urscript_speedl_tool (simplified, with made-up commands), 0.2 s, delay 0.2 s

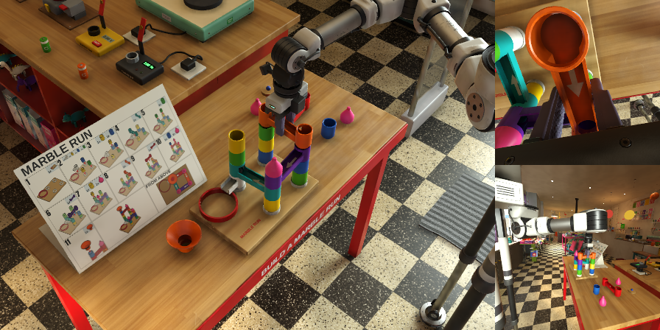R 93 950 983, 0 100 0, 65 0 76, 30. Base. Camera 1145, 0 74 67, 100 0 0

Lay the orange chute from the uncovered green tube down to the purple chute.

speedl(in_tool([-0.001, 0.000, 0.015, 0.00, 0.00, 0.00]), a=5)
rq_move(255)
set_base([0.000, 0.000, 0.00])
